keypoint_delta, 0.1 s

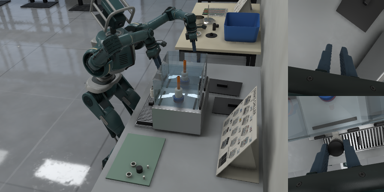R 32 891 1680, 30 95 -10, -28 -1 -96, 30. L 273 914 1933, 13 99 -4, -2 -3 -100, 18. Base. Camera 1158, -4 55 84, 100 7 0

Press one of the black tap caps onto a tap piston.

R502501500492500473509501531 L500500500 B500500500
